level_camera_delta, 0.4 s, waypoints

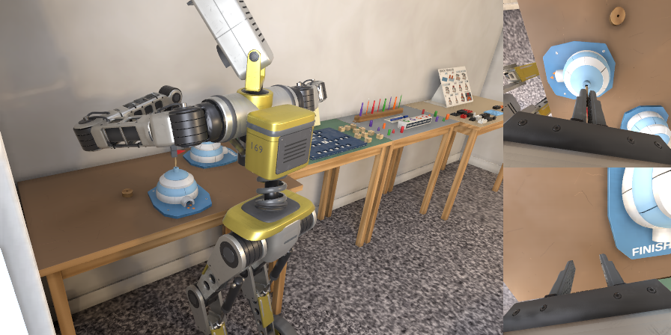R 1 631 1436, 0 100 0, -58 0 81, 46. L -250 522 1159, 1 100 1, -31 0 95, 5. Base. Camera 701, 2 44 90, 100 -5 0

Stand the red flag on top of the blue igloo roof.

R500500500 L500510500500500500495 B500500500
